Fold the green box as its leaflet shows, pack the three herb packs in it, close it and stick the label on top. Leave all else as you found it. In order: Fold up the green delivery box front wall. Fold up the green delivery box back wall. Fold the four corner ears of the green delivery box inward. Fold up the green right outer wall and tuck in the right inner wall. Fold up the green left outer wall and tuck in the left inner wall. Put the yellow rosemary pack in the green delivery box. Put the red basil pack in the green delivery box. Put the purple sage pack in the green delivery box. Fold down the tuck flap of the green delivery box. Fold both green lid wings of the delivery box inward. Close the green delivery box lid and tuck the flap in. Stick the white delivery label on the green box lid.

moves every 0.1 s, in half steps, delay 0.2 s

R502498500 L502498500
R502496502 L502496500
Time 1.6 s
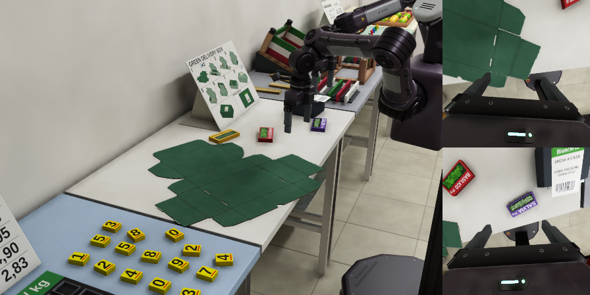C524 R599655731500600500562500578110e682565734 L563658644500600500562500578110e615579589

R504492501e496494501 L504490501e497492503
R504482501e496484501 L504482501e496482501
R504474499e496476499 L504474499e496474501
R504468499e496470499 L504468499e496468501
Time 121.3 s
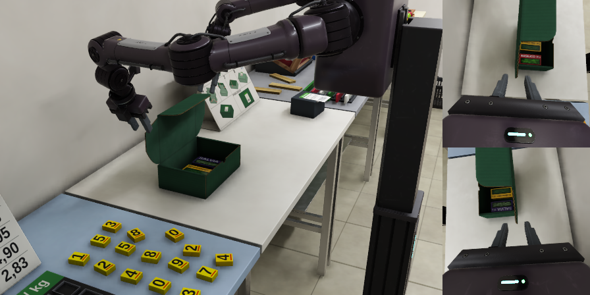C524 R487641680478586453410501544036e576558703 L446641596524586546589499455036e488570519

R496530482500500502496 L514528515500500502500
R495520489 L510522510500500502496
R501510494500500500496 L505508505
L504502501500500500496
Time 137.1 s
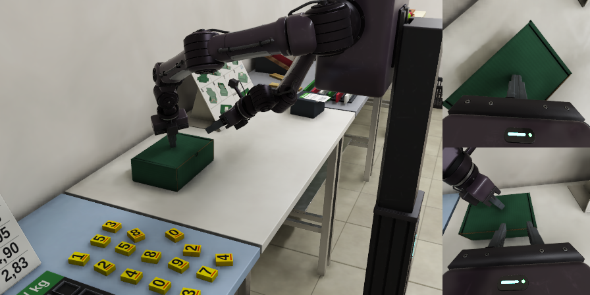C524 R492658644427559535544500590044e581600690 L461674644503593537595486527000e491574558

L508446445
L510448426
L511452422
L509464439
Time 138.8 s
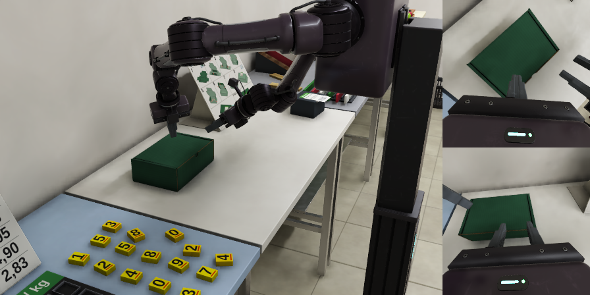C524 R493658644427559535543499590044e581599691 L464657624503593537595486528000e485563533

R581504570523492491500e515444542
R591506580525492490496e516446537
R596508581526492490500e543476529
R598508581526492488500e583500525
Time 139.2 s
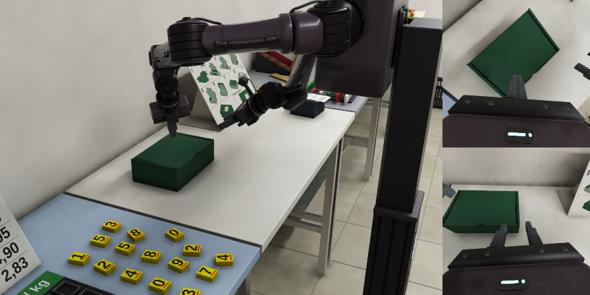C524 R507659656429558539538484591036e585588699 L464657624503593537595486528000e485563533

R598508581528492488500e614504524
R596506583528490490500e627494517
R596508583528490490500e626478513
R596508581526490490500e614464506
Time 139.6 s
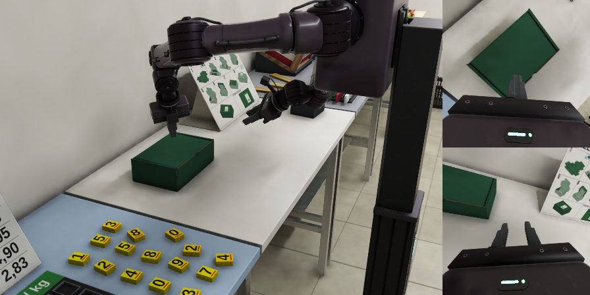C524 R528661675431556546529463588036e608587704 L464657624503593537595486528000e485563533

R593506580526490490500e591454502
R591506580528490490500
R592506582528492490500
R594506582526492488500
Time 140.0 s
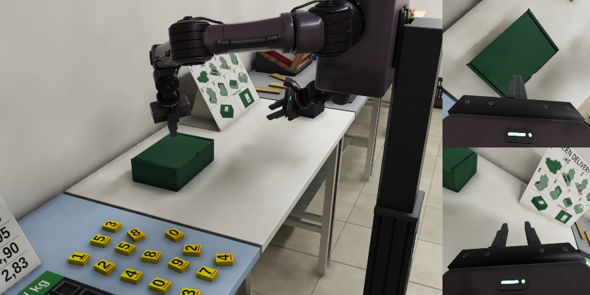C524 R549662693431551552518443580036e629577705 L464656624503593536595486528000e485563533

R593506580526490488500
R593506580526490490500
R595508579526492490500
R593506580526492490500
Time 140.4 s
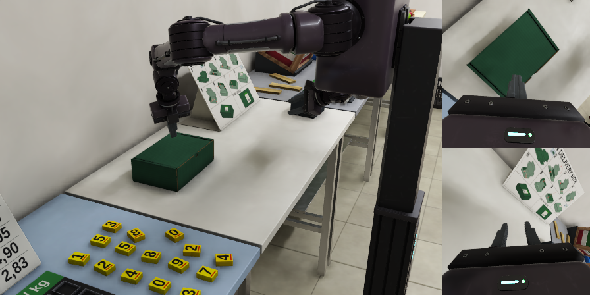C524 R570664712432546557507427568036e638568704 L464657624503593536595486528000e485563533

R591506580526490488500
R591506580528490488500
R593506580528492490500e503520495
R593506580526492490500e506534490
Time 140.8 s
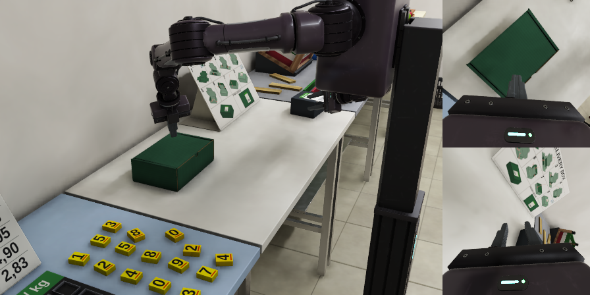C524 R591666731431540560495414552036e640568703 L464657624503593536595486528000e485563533

R593506578526492488500e506542489
R577504569523492491500e513542483
R564504556519494492500e523542476
R560504548519496492500e523542472
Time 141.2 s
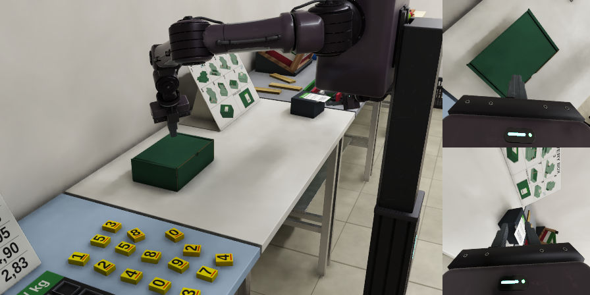C524 R611668748429534562485407533036e642576700 L464657624503593536595486528000e485563533

R550502540515498495500e517542474
R535500529511498495500e513536477
R517500513
R506500501
